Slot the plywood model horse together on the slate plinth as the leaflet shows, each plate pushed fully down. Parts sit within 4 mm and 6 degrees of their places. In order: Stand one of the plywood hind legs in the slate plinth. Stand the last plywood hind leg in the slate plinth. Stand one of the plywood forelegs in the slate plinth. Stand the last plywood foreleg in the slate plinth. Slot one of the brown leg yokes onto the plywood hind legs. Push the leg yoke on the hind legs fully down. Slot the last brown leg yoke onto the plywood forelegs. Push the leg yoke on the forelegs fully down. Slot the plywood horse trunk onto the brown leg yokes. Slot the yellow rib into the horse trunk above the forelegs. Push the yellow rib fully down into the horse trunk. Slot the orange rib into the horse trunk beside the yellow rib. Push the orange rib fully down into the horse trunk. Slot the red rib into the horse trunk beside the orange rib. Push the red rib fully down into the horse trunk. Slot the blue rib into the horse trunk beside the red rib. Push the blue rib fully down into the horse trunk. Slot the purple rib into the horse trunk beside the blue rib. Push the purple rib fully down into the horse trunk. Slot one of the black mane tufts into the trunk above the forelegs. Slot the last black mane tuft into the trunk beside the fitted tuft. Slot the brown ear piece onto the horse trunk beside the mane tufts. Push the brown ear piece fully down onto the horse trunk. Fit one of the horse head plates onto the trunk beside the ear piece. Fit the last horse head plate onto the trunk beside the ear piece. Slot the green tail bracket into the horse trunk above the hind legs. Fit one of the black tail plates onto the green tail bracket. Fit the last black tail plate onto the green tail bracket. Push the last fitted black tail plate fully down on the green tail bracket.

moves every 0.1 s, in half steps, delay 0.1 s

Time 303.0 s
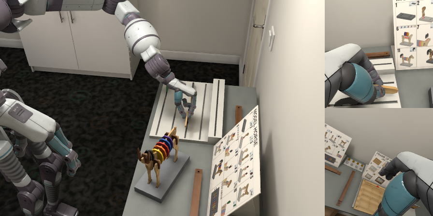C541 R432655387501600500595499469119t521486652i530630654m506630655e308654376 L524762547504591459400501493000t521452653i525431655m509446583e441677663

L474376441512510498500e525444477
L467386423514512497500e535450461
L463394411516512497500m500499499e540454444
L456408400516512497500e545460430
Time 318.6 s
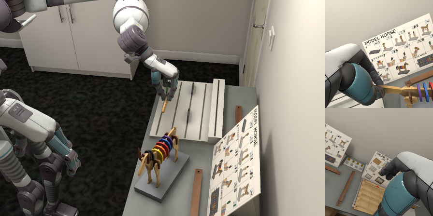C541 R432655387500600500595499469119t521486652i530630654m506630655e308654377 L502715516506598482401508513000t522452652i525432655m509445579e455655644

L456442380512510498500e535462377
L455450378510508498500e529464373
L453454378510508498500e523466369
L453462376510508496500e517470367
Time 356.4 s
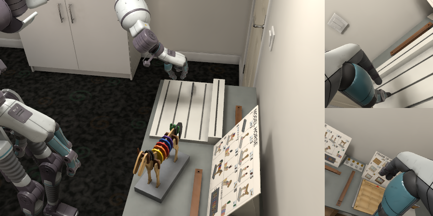C541 R432655387501600500595499469119t521486652i530630654m506630655e308654376 L518747597514596526401514503005t521460653i524424655m508445593e434649677

L579558569522492491500e529522463
L574562549516494493500e531526459
L551558528e527526465
L526552511504500498500
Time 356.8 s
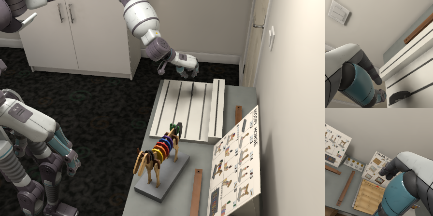C541 R432654387501600500595499469119t521486652i530630654m506630655e308654377 L533758613517590541402518500005t521460653i524424655m508445593e439653671

L508530504
hold
hold
hold
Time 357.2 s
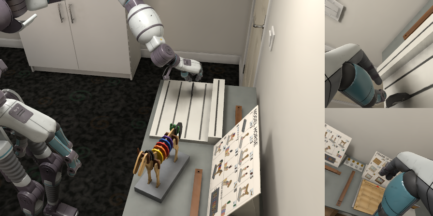C541 R432654387501600500595499469119t521486652i530630654m506630655e308654376 L537764615517589542402519500005t521460653i524424655m508445593e441656668

hold
L502506498
L498520498
L496536496
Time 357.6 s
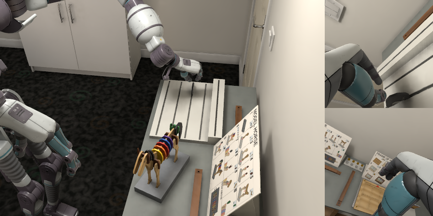C541 R432655387501600500595499469119t521486652i530630654m506630655e308654376 L537765614517589542402519500005t521460653i524424655m508445593e441656668

L496548498
L498552498e511522480
L498548498
L500536498
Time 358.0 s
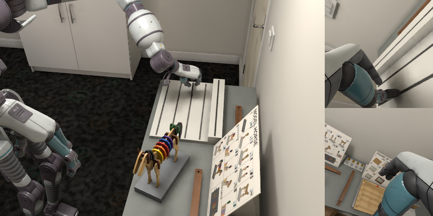C541 R432655387501600500595499469119t521486652i530630654m506630655e308654376 L536773614517589542402519500005t521460653i524424655m508445593e443661665

L498522500
hold
hold
hold
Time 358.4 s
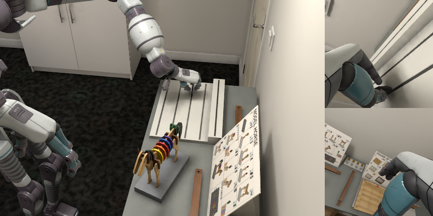C541 R432655387501600500595499469119t521486652i530630654m506630655e308654377 L536778614517589542402519500005t521460653i524424655m508445593e444663663

hold
hold
L502502500t500496500i501505500
Lt500495500i501506500
L502502500t500495500i501507500
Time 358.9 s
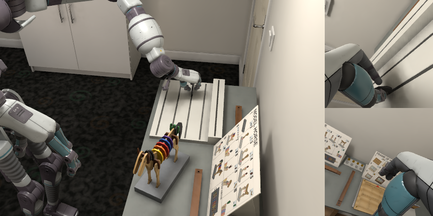C541 R432655387501600500595499469119t521486652i530630654m506630655e308654377 L536778614517589542402519500004t521459653i524425655m508445593e444663663

L500502500t500495500i501507500
Lt500497500i501506500
Lt501494498i501507497m500500499
Lt502489496i502512495m500501496
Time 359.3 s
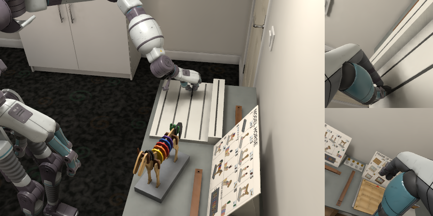C541 R432655387501600500595499469119t521486652i530630654m506630655e308654377 L536779614517589542402519500000t521455654i525431656m508445593e444663663

Lt502483494i503516493
Lt502484494m500500496
Li502516494m500500496
Lm500500496
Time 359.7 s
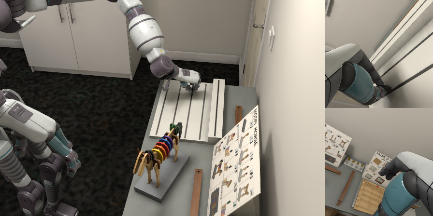C541 R432655387501600500595499469119t521486652i530630654m506630655e308654377 L536779614517589542402519500000t521453653i526433655m508446589e444663663

Lm500500496
hold
L500498502m501500496
hold
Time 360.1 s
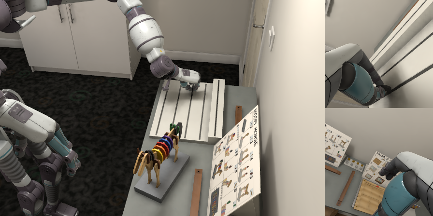C541 R432655387501600500595499469119t521486652i530630654m506630655e308654377 L536779614517589542402519500000t521453653i525433655m508446583e444663663

Lm500500497
Lm500499498
hold
L500488500
L500466500
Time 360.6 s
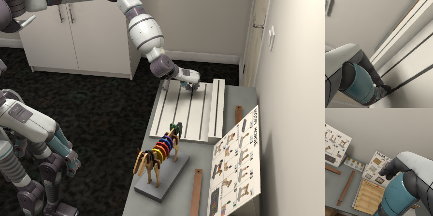C541 R432655387501600500595499469119t521486652i530630654m506630655e308654377 L536778614517589542402519500000t521453653i525433655m509445580e444663663

L498440488498502500500e493466516
L491418468494502502500e493456518
L484408441488504506500e493456516
L477410417480508509500e492460512
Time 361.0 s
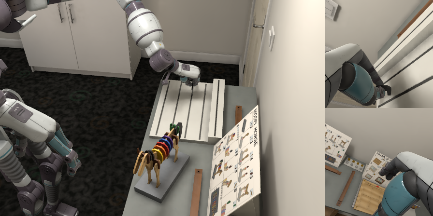C541 R432654387501600500595499469119t521486652i530630654m506630655e308654377 L536768612518590540402519501000t521453653i525433655m509445579e442658666

L474414399474510509500e494464508
L474420391472510511500e498468502
L472430389468512513500e502476498
L474432385466514513500e502478498
